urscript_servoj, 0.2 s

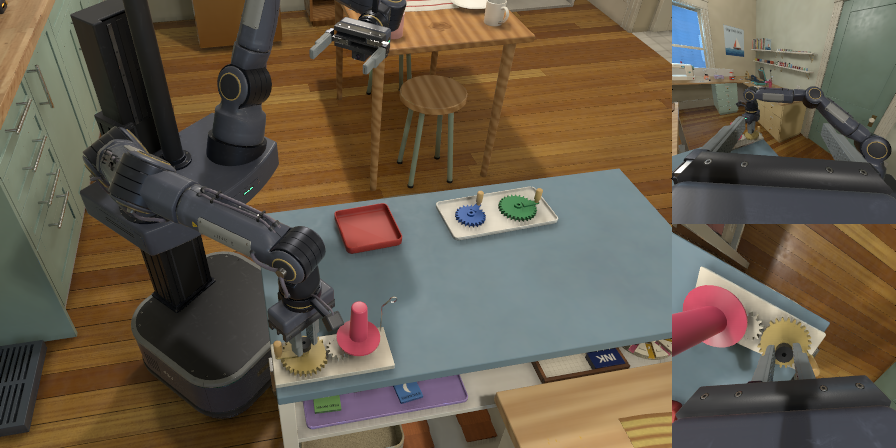R joints 11 60 27 40 -44 86 -164, 651 -281 922, 1 0 -100, -15 -99 0, 25. L joints 5 7 -6 97 67 86 76, 426 122 1239, 15 -99 -7, -99 -16 3, 110. Torso joints 473. Base. Camera 1086 -740 1786, -46 58 -68, 79 61 -1
servoj([0.1993, 1.0392, 0.4746, 0.7062, -0.7671, 1.4965, -2.8595]) # right
rq_move(198) # right
servoj([0.0824, 0.1172, -0.1101, 1.6890, 1.1770, 1.5024, 1.3270]) # left
rq_move(0) # left
set_torso([0.473])
set_base([0.000, 0.000, 0.0000])

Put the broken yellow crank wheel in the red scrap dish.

servoj([0.1871, 1.0237, 0.4769, 0.6783, -0.7569, 1.5397, -2.8677]) # right
rq_move(255) # right
servoj([0.0369, 0.1276, -0.0826, 1.7213, 1.1616, 1.3760, 1.3350]) # left
rq_move(93) # left
set_base([0.000, 0.000, -0.0004])
